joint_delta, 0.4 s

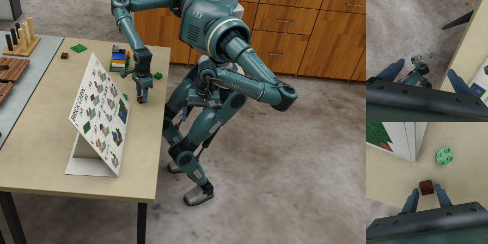R joints 87 4 -109 98 -96 71 85, 350 53 789, -1 1 -100, 18 -98 -1, 43. L joints -48 68 60 134 86 -108 92, 249 419 924, -1 0 -100, 92 -40 -1, 110. Torso joints 343. Base. Camera 819 1332 1802, -37 -67 -64, -91 40 10

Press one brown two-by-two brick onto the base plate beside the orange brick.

R491500493495489490499481 B500500500
